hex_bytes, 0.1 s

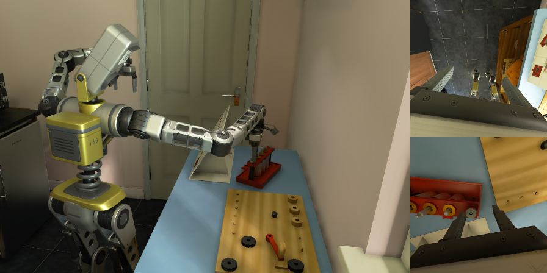R 241 611 1398, 2 100 -1, -23 -1 -97, 61. L -414 399 1763, 0 100 0, 92 0 -39, 110. Base. Camera 1626, 1 35 94, 100 -3 0

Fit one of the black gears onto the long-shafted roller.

86D91B8117FC84783A712800800800800800800000800800800
